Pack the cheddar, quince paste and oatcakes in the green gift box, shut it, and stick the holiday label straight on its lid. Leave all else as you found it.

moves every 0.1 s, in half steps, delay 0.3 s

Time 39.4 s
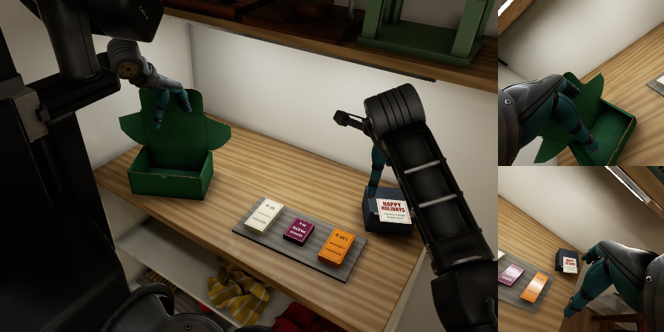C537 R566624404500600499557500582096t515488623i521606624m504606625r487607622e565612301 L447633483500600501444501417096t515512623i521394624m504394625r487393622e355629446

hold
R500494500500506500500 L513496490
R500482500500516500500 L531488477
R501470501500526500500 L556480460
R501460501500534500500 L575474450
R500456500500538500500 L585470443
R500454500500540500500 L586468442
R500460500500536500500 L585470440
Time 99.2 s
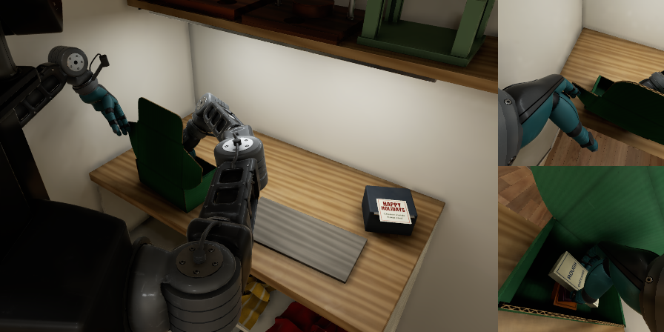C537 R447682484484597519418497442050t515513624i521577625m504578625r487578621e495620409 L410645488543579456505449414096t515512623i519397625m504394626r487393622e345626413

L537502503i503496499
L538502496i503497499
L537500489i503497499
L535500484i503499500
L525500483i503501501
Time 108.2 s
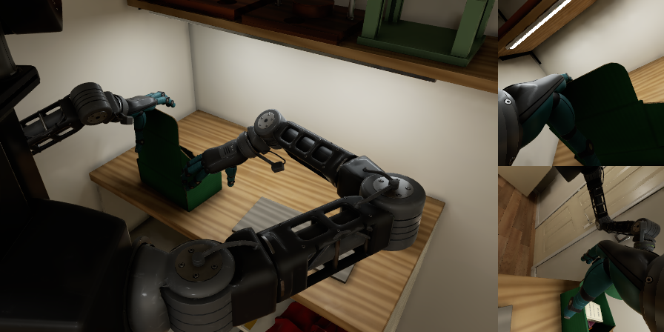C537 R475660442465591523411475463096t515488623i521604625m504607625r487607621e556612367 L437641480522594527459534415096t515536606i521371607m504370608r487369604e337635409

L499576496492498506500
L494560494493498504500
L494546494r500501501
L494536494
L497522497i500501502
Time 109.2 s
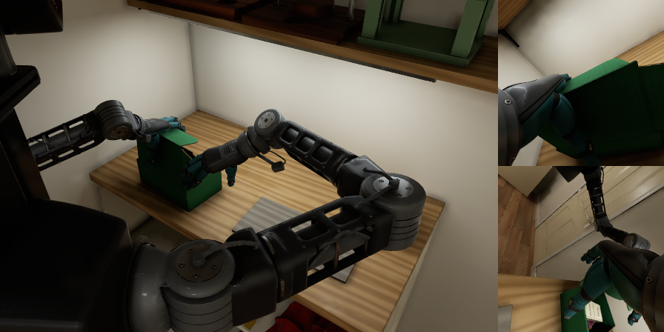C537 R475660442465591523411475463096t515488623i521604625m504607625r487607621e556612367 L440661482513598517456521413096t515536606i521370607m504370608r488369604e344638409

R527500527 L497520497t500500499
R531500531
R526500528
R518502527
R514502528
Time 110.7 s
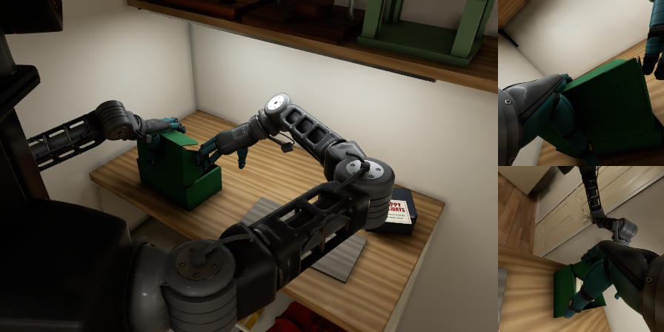C537 R481659461465591523411475462096t515488623i521604625m504607625r489605622e548613379 L440661482512598516456520413096t515536606i521370607m504370608r488370605e344638409

R517496446e537490455
R508496443r498502499
R501496462r500501499 Lt499500500
Rr502500500
Rr502500500
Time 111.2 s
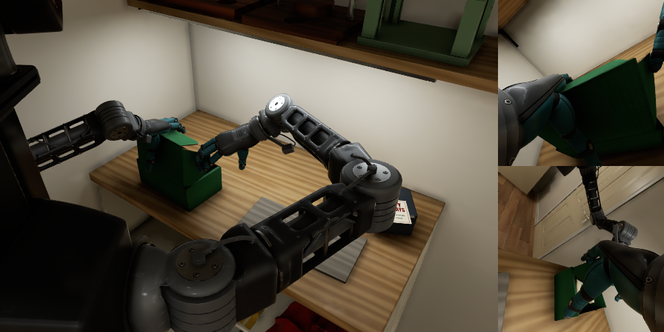C537 R482658457465591524411475462096t515488623i521604625m504607625r486606622e550612377 L440661482513598516456520413096t516536606i521370607m504370608r488370605e344638409

R500502497
L499514496i500507506m500506505r500506505
L499502496i500513511m500512510r500512510
L499486496i500514511r500512510
L499462499m500512509r500512509
L501440501i500498498m500512508r500498498
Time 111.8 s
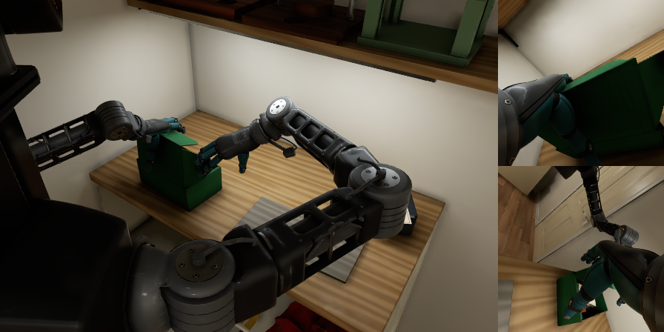C537 R482658453465591523411475463096t515488623i521604625m504607625r487607622e553612373 L440661482513598516456520413096t515536606i521371608m504371609r488371606e344638409

L503426506i500497497r500498498e507462513
R494498497500502500500 L501422507499500499500t500490507i500511505m500501499r500503501e507458513
R463488480507512496500 L477418509494500494500r500502501e492460509
R429478464514524491500 L452416509489500489500t500490507i500514506m500498497r500502501
R411472454517530489500 L431416510484500485500t500502500i500501501m500503503r500504503
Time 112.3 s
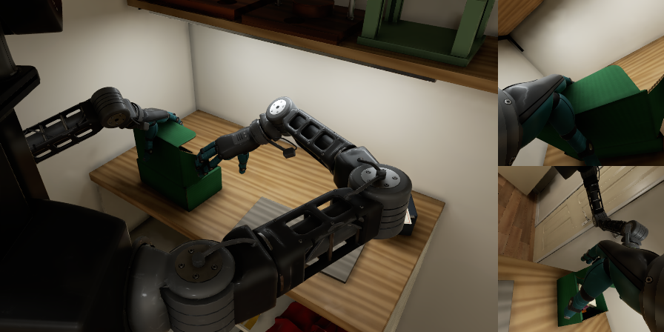C537 R482658453465591523411475463096t515488623i521604625m504607625r487607622e553612373 L440651482513598516456520412096t515536606i521380616m504390624r488380613e345634411

R414472459517530489500 L424426512483502483500t500498504i500500501m500502503r500510507
R425472476518530490500e503462492 L414458513480502480500t500494505i500498501m500502503
R436472490518532490500e492454506 L407500515477502480500t500490505i500502501m500504502r500506503
R448474507517532489500e485454518 L412546512479502482500t500488506i500502501r500503501
R459476521516530490500e477460528 L426570509483502483500t500486505i500506502m500503500
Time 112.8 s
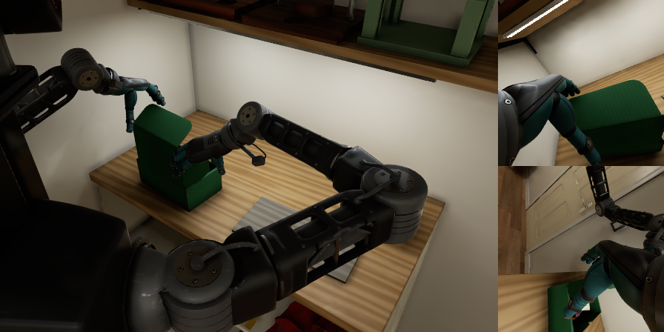C537 R466653446478590538403485478096t515488623i521604625m504607625r487607621e556607367 L428630484523597506458516411096t515529614i521392623m504390623r488386618e339626411

R466488534517528491500e470460535 L443582509486500486500t500474505i500513503m500506500
R470506538516524493500 L456580507490500490500t500497501i500499500m500500501
R480520534510516496500 L477564503494500494500m500499501
R493526524 L492546500
R500520511 L501526499
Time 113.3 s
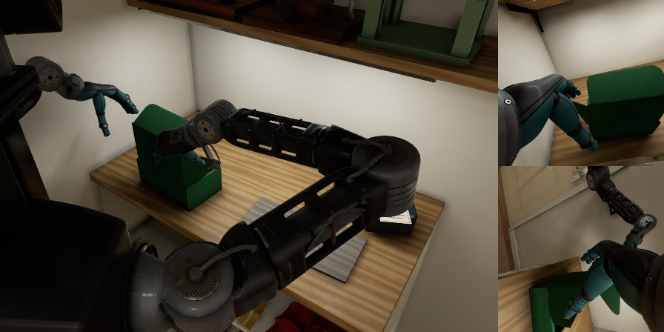C537 R455646448496584553400495501096t515488623i521604625m504607625r487607621e551596372 L410638486537592491458508410096t515512623i521396625m504394625r488393622e327634405

R500510503
L501500501
L501500501
hold
hold
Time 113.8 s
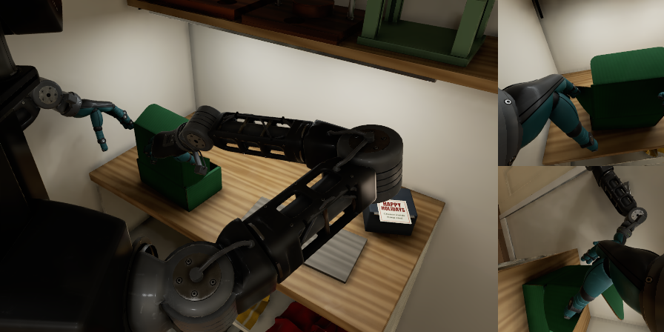C537 R452651455504581558401498510096t515488623i521604625m504607625r487607621e548596377 L406650486541591488458507409096t515512623i521394624m504394626r488393622e325639402

hold
Li501499500
hold
hold
R496500527 L523500500
R492500551 L544500501500498500500
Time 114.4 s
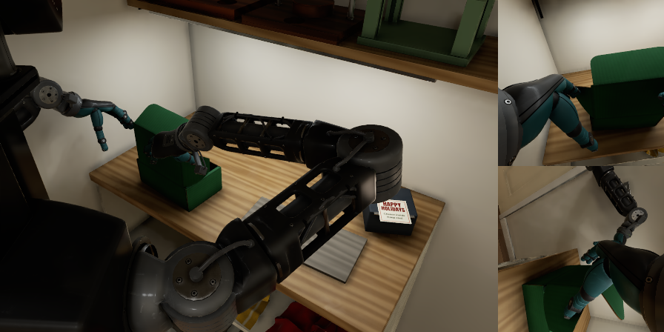C537 R452651455504581558401498510096t515488623i521604625m504607625r487607621e548596377 L406650486540591488458507409096t515512623i521395624m504394626r488393622e325639402

R489500551 L545500500
R490500533 L530500498
R487502521e483494517 L521502493
R489500520499500501500t499503501e486496514 L520504494
R500504523494498506500e490500510 L520510503
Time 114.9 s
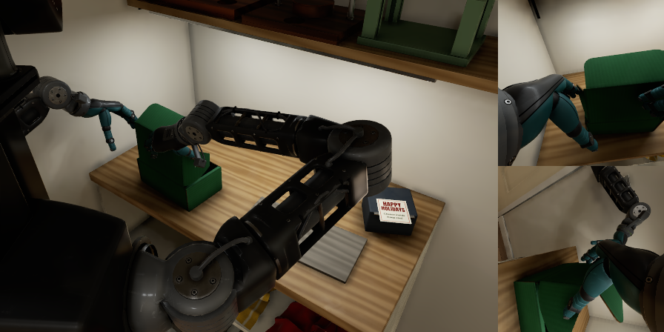C537 R451651462504581558401498510096t516487623i521604625m504607625r487607621e544596382 L412650487540591488459507409096t515512623i521394624m504394626r488393622e329639404

R513510524492500509500t498505501e499512504 L518516513i501501500
R518512524489500509500e503522503 L520522517
R518514521487500510500t498505501e501526504 L517526517i502502501
R518518521484498513500t498504501 L516530518
R520522523486500514500 L517532520
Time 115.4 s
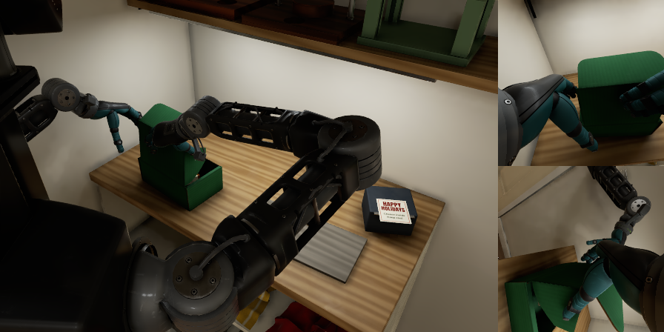C537 R450652467502583556401496510096t516485622i521604625m504607625r487607621e542596384 L417651487541591489459507409096t515512623i520393624m504394626r488393622e332640405

R520526525486500514500 L518532521i501502501
R518528524484500513500 L517532520e523500506
R517530520483500514500r500498501 L516532515e520500506
R514530517483500514500 L513532516i501502500
R513534516483500514500r500497501 L513534513
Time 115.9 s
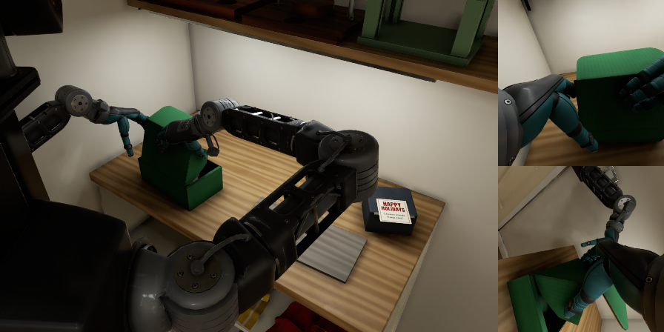C537 R455657473492589545402486511096t515488623i521604625m504607625r488608621e542604386 L421659492541591488459507409096t515512623i521394624m504394626r488393622e338641407

R510532513484500513500 L510532510
R504522507r500496501 L506520506
R501512501t500503500 L503508503
Rr500496501 Li500501500
Rt500504500 Li500502501
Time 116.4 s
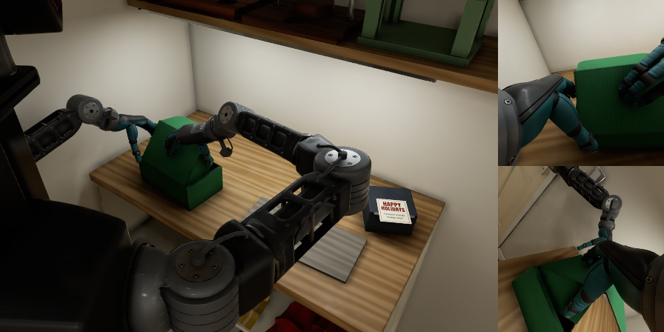C537 R458664476481593531404476514096t514488623i521604625m504607625r488609621e540613388 L425667496540591488459506409096t515512623i521396624m504394626r488393622e342642407

Rr500495502 Li500503501
Rt500501501i499500500r500497501 Li500505502
Ri500498501m500498500r500498501 Li500506502
R500502500499500499500t500503501i500496501m500497500 Li500507502
hold
